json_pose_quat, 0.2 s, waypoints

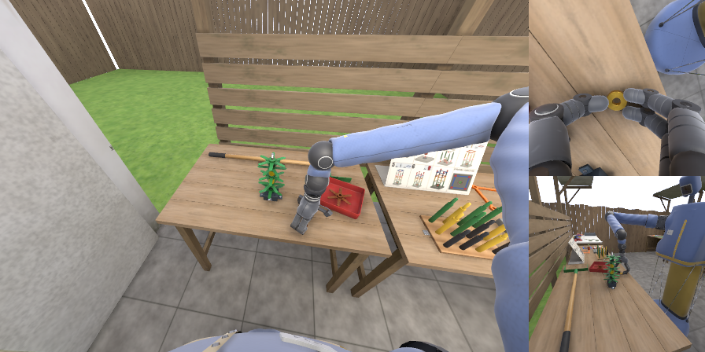R 558 -165 7, -4 2 -100, -76 64 4, 21, tips 0 -24 158, 15 19 160, -15 20 161. Base. Head 1 43. Camera 139 -4 689, 73 2 -68, 2 -100 0
{"arm": {"position": [0.558, -0.165, 0.007], "rotation": [0.012, 0.422, -0.906, -0.017], "gripper": 0.021, "thumb": [0.000, -0.024, 0.158], "index": [0.015, 0.019, 0.160], "middle": [-0.015, 0.020, 0.161]}, "base": [0.000, 0.000, 0.000], "head": [0.022, 0.750]}

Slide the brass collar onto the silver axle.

{"arm": {"position": [0.558, -0.165, 0.020], "rotation": [0.012, 0.424, -0.905, -0.018], "gripper": 0.007, "thumb": [0.000, -0.016, 0.155], "index": [0.015, 0.012, 0.157], "middle": [-0.015, 0.013, 0.157]}, "head": [0.020, 0.751]}
